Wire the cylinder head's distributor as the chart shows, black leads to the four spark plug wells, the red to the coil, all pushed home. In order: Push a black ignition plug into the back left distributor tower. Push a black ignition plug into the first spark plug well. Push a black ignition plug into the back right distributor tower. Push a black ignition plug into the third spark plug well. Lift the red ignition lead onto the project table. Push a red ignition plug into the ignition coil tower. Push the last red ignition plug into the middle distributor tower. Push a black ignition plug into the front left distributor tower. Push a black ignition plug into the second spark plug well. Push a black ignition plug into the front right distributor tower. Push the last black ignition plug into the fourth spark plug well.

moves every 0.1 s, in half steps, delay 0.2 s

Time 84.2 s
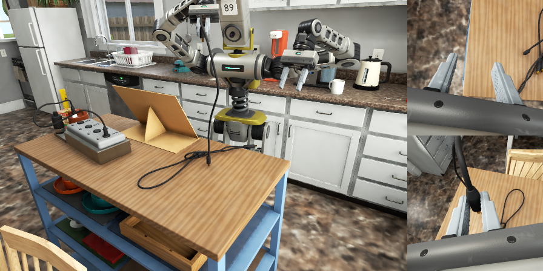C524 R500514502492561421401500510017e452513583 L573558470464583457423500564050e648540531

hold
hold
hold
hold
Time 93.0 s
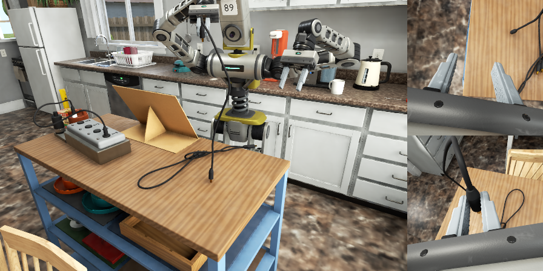C524 R500514502492561421400500510017e452513583 L573558470464583457423500564050e648540531

hold
hold
hold
hold
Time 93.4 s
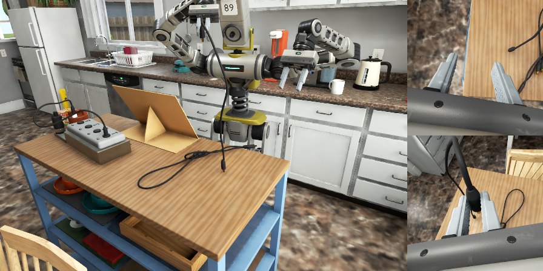C524 R500514502492561421400500510017e452513583 L573558470464583457423500564050e648540531

hold
hold
hold
hold
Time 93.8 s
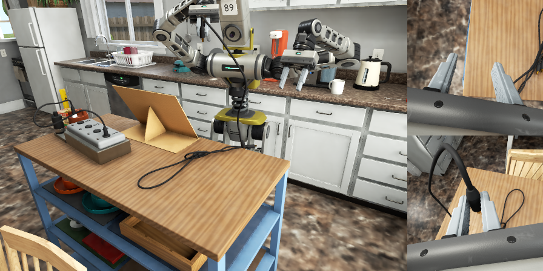C524 R500514502492561421400500510017e452513583 L573558470464583457423500564050e648540531

hold
R500506500 L490508503
R500514500 L478520504498502502500
R498526500 L463534507495506507500
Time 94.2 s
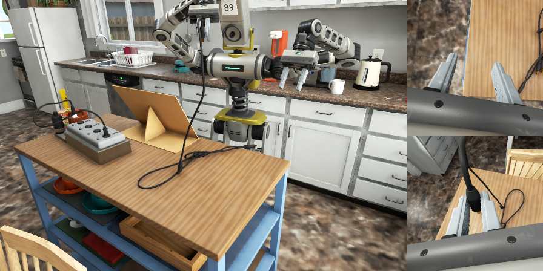C524 R500514502492561421401500510017e452513583 L573558470464583457423500564050e648540531

R500532500e488508503 L449548511493510509500
R500536500e488508503 L435560514491512511500
R500536500 L425568517489512513500
R500530500 L421572517489512513500e486502483
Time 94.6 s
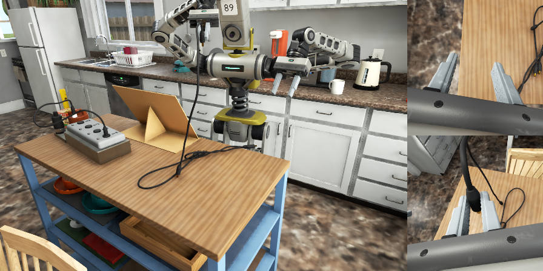C524 R500519502492561421401500510017e450515583 L565565472459580456426499567050e647541530

R500518500 L419572517489512513500e476496476
R500508500 L419572519487512515500
L419574519489514515500e467516463
L421572519489514515500e456524458
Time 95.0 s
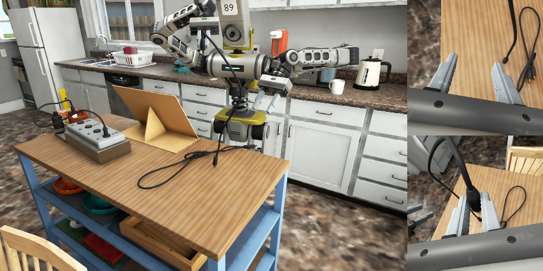C524 R500525503492561421400500510017e448517583 L549580475449572454432499573050e644542526

L421572517489512513500
L425572519487514513500
L431570518487514515500
L447566513489512515500
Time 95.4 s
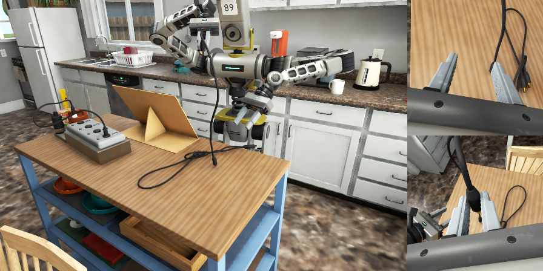C524 R500526502492561421401500510017e448517583 L532596479438563454439498579050e635546518

L463558507491510513500
Re500500500 L480542504493506509500e493558495
L492528501494504505500e502546502
L500514498
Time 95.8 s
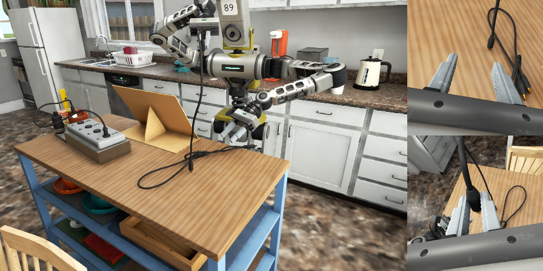C524 R500525502492561421401500510017e448517583 L520610482428553455447499585050e628558511

hold
hold
L500500500
hold
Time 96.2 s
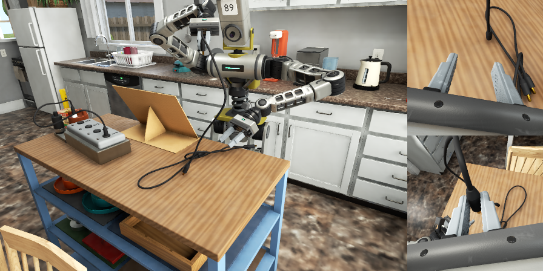C524 R500525502492561421400500510017e448517583 L519614482426550456449500586050e628564512

hold
hold
hold
hold
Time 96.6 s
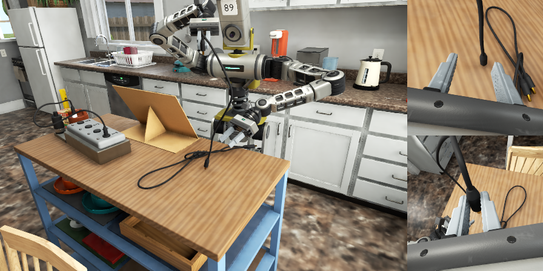C524 R500525503492561421400500510017e448517583 L519614482426551455449500586050e628564512

hold
hold
hold
hold
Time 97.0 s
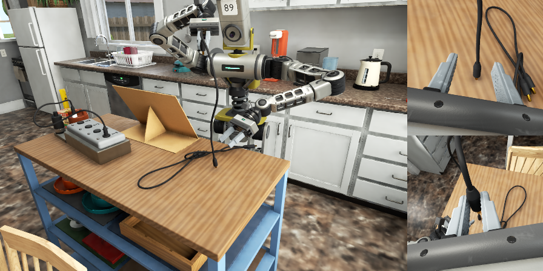C524 R500525503492561421401500510017e448517583 L519614482426551455449500586050e628564512

hold
hold
hold
hold
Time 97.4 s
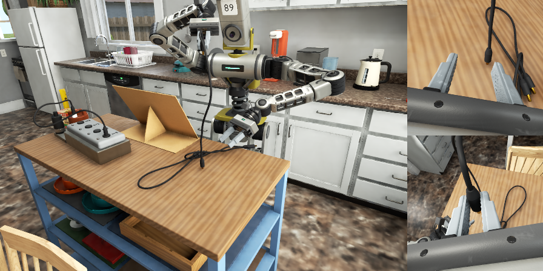C524 R500525503492561421401500510017e448517583 L519614482426551455449500586050e628564512

hold
hold
hold
hold
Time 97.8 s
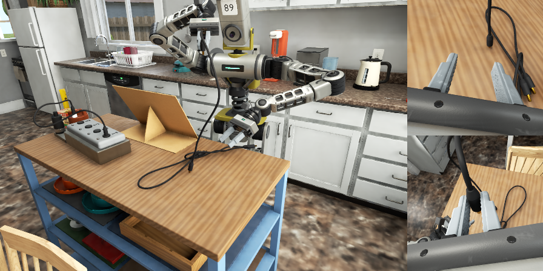C524 R500525502492561421401500510017e448517583 L519614482426551455449500586050e628564512

hold
hold
hold
hold
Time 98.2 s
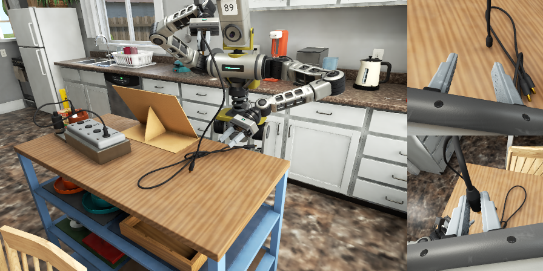C524 R500525503492561421401500510017e448517583 L519614482426551455449500586050e628564512

hold
hold
R500506500
R500514500
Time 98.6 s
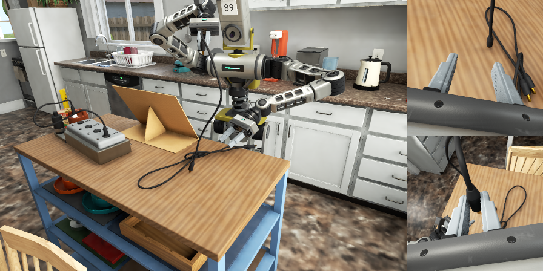C524 R500525503492561421401500510017e448517583 L519614482426551455449500586050e628564512

R500524500
R498530500
R500528500
R500518500
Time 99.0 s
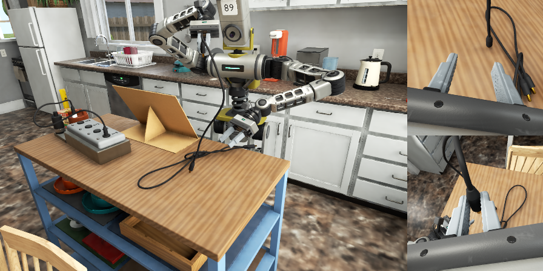C524 R500528502492561421400500510017e447518583 L519614482426551455449500586050e628564512

R500510500
hold
hold
hold
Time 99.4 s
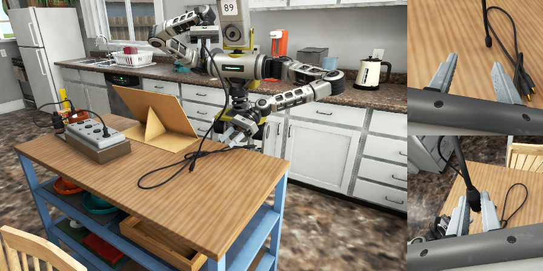C524 R500533502492561421401500510017e446520582 L519614482426551455449500586050e628564512

hold
L492504499506498499500
L482510496512498497500e479504490
L465518491520496494500
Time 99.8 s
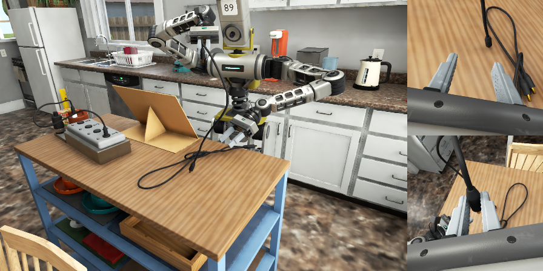C524 R500533502492561421401500510017e446520582 L519614482426551455449500586050e628564512

L455524488528494494500
R500500500 L447526487532492493500
L445528487533492491500
L445528487535490491500
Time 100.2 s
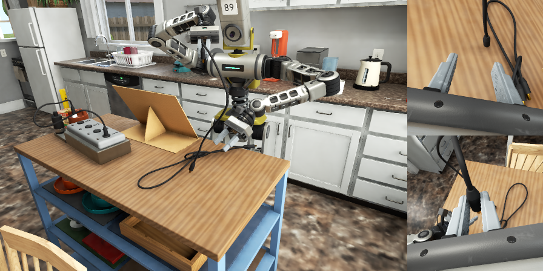C524 R500533502492561421401500510017e446519582 L512617480429559461446490583050e620563508

L445526487533490491500
L447528489531492491500
L449532488528494494500
L453536488520494496500
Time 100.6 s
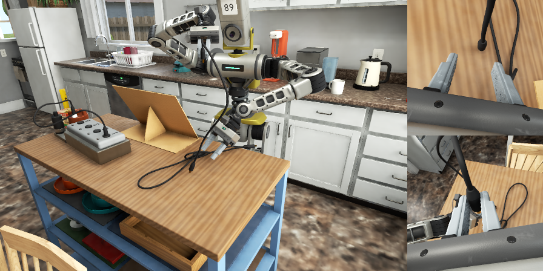C524 R500533503492561421401500510017e446519582 L500623477435571473439474575050e603559503

L459538492512496497500
L467534493
L475528492
L484520495
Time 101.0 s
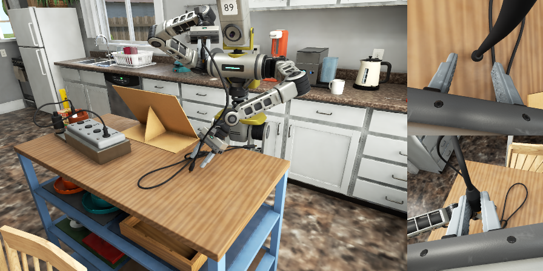C524 R500533502492561421401500510017e446519582 L490631475439577482435465568050e589562502

L492512497
hold
hold
L500500500500500500460
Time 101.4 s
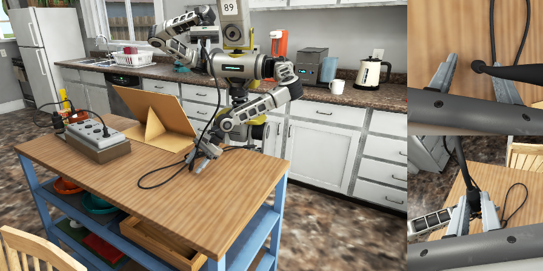C524 R500533503492561421401500510017e446519582 L486635473439577482435465568050e584566503

L500500500500500500460
L500500500500500500467
hold
R498500500 L502500500
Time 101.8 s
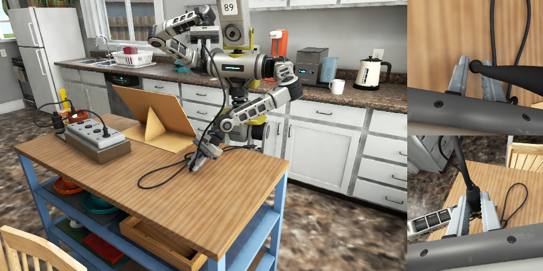C524 R500533503492561421400500510017e446519582 L486635473439577482435465568017e584566503

R490504503 L504490500
R479510508500502500500 L508474501498500498500e508472497
R461516515500504500500 L510450505496498496500
R444524521502504500500 L515430509495498494500
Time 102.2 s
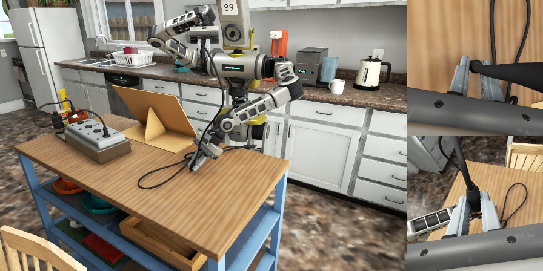C524 R500533503492561421400500510017e445520583 L487635473439577482435465568017e584566503

R428532526502506500500 L521414510495498492500
R420536529500508500500 L525402510495498492500
R416536532500508500500 L525398512493496493500
R418536531500506500500 L527396514493496493500
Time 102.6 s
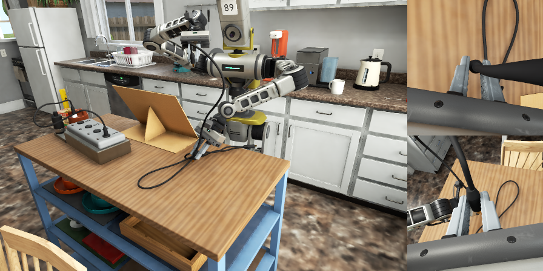C524 R488538507490562422401500513017e437525589 L490621475442579478433469568017e588555503

R424534529500506500500e461532560 L533400515493496491500e529434515
R438528524500506500500 L540404517493498491500e532438517
R455520518502504500500 L548412522493496491500e540444521
R473512510 L557416527493496491500
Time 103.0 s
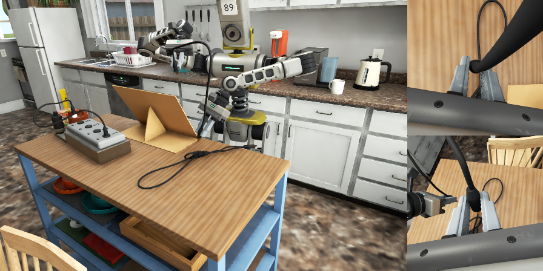C524 R469547514485562423402500519017e425534604 L497596478448581472429478567017e597538506

R486506505500502500500 L565420528491496491500
L567420530491496489500
R500500500 L569422532491496489500
L567424532491496489500
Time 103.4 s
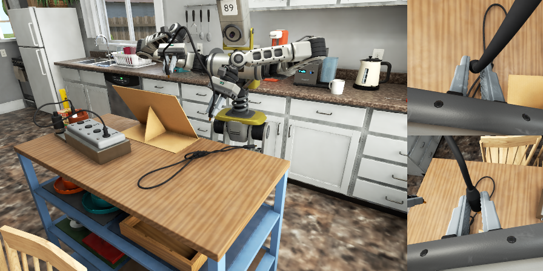C524 R464549516485562423402500520017e424536607 L508581483454582466427486566017e605530510

L561432529493496491500
R500500500 L552442523493496493500e535474529
L538458517495498494500
L523474512497500494500
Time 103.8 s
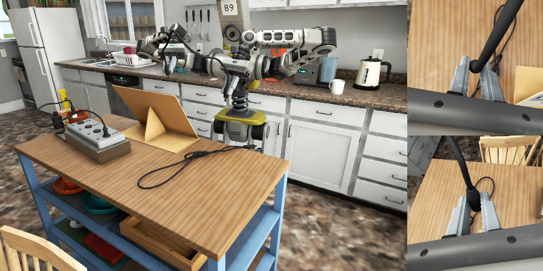C524 R464549516484562423402500520017e424536607 L523563490461583459424496564017e617522518

L510488505
hold
hold
hold
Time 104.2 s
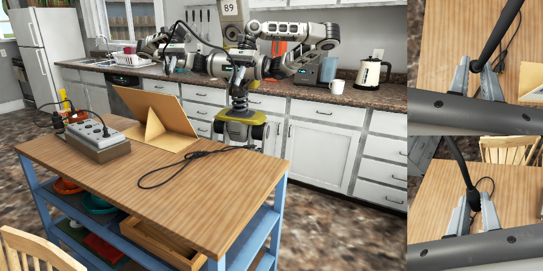C524 R464549516484562423402500520017e424536607 L528558493464583457423500564017e619521519

hold
B497500502
B490500508
B479500517
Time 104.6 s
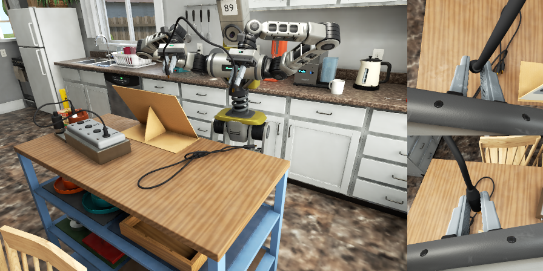C524 R464549516484562423402500520017e424536607 L528558492464583457423500564017e619521519

L502496504498498502500 B467499526
R504496504 L504496504 B457499534
B449498541
B443497547
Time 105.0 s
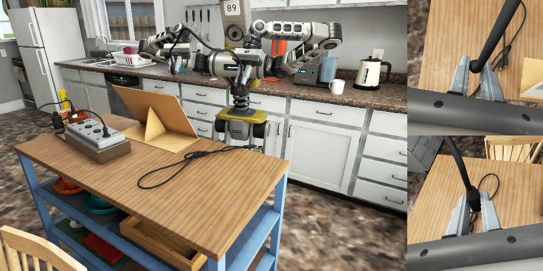C524 R472549519488562423401500516017e428536609 L536558499466583456420500560017e626521530

R502500502 L502500502 B438497551
B434497553
B433497554
L500498502 B433497554
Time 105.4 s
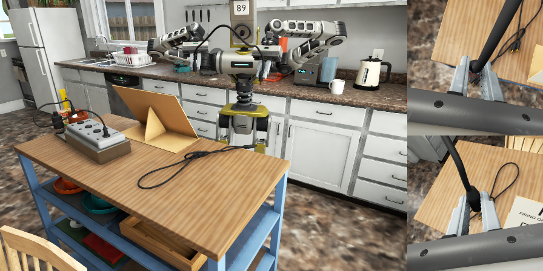C524 R494549532498562422400500502017e438536614 L561558521472583451413499549017e646521564

B436497552
B441497549
B447497543
B455498537
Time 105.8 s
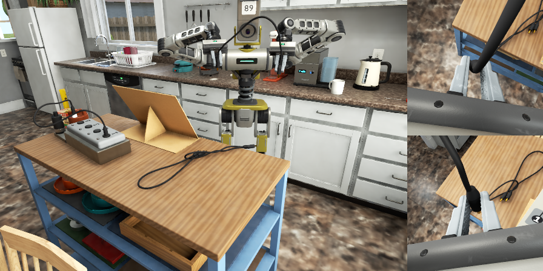C524 R518549552511562422401500486017e450536623 L586558551480583447406499534017e663521607

B464499529
L498502496 B474500521
R498502496 B485500512
hold
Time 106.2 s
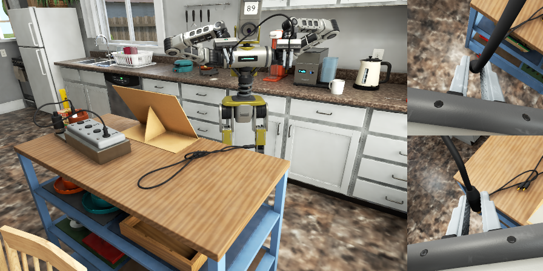C524 R533549568520562424403500475017e456536631 L600558575487582445403500523017e670521639

B500500496
L498500496 B501500488
B500500481
R498498502 B500500475
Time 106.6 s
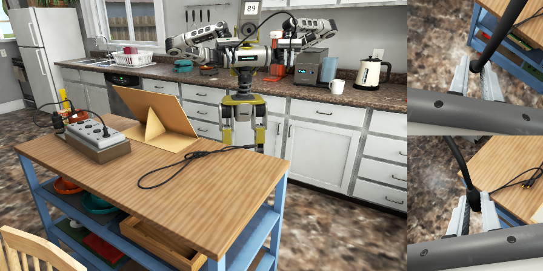C524 R535549570521562424404500473017e457536633 L602558579488583445402500521017e671521644

B499500469
R498500500 B499500462
L498500500500502500500 B500500456
B500500450
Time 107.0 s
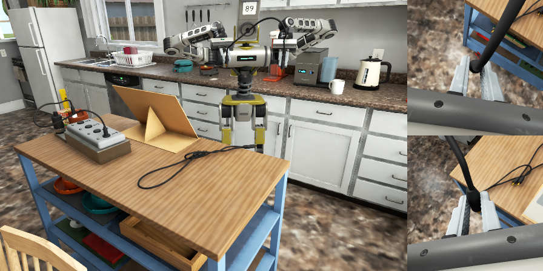C524 R526549573516562423402500480017e453536641 L593558576484583446404500528017e667521636

B500500445
R498500500 B500500440
B500500435
B500500430
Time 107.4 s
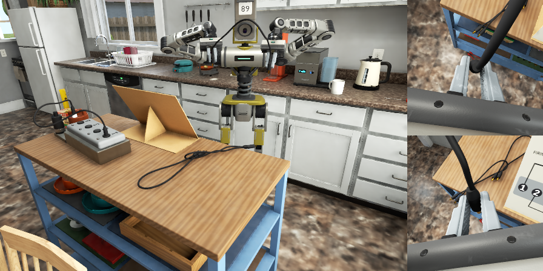C524 R508549580504562422400500495017e446536658 L576558573476583449410500543017e657521622

B500500427
B500500424
B500500421
L498500500 B500500418
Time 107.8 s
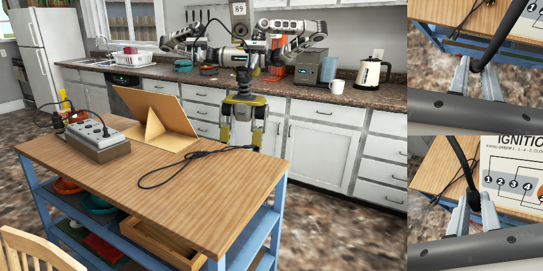C524 R486549594488562422401500515017e441536683 L551558573466583455420500560017e641521605

B500500416
B500500415
B500500414
B500500414
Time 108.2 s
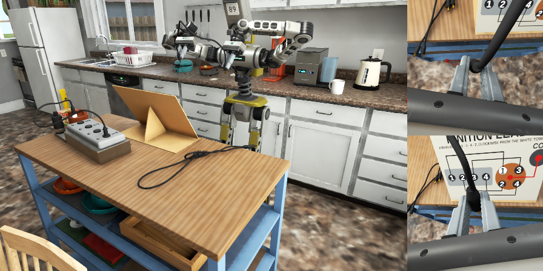C524 R464549616470562427408500539017e442536713 L522558580456583465437500578017e617521589

B500500414
B500500415
B500500417
B500500419
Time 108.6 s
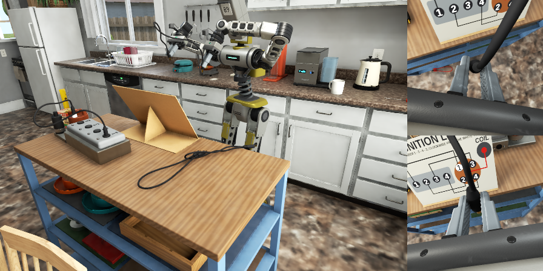C524 R447549644452562438421500561017e451536744 L494558595449583477459500591017e588521579

B500500421
B500500424
B500500428
B500500432
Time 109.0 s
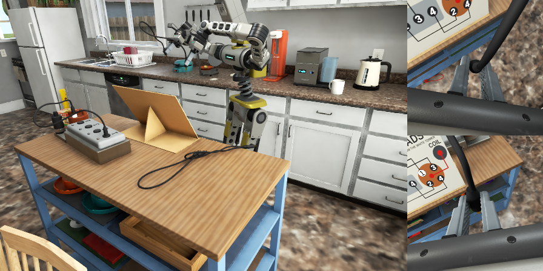C524 R439549674439562451438500578017e467536770 L472558615445583490483500598017e559521577

B500500436
B500500441
L502498498 B500500446
B500500452
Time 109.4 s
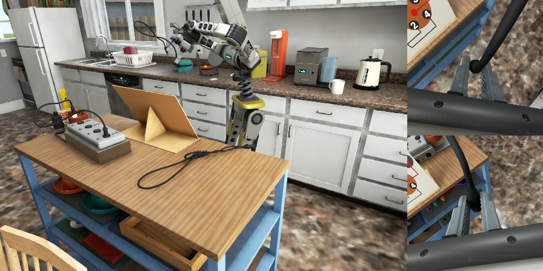C524 R437549701430562465455500589017e484536788 L458558636444583502503500600017e535521581

B500500457
R500500498 B500500463
B500500470
B500500477
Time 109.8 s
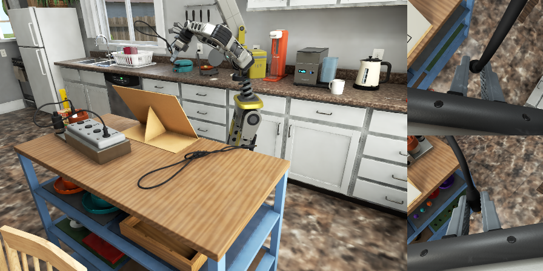C524 R440549719425562476469500595017e499536799 L451558652445583510518500598017e519521586

B500500484
R500500498 L502500498 B500500490
B501500497
L500500498 B506500503
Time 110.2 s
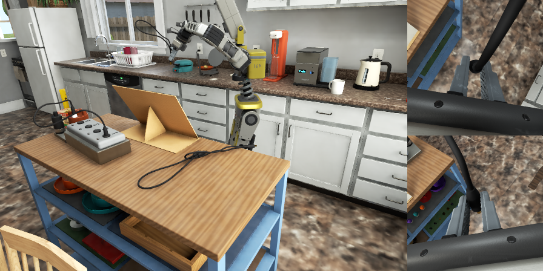C524 R442549728424562481476500597017e507536804 L448558661446583514525500597017e511521590

B515500510
B526500516
B536501521
R496502498 B544501525
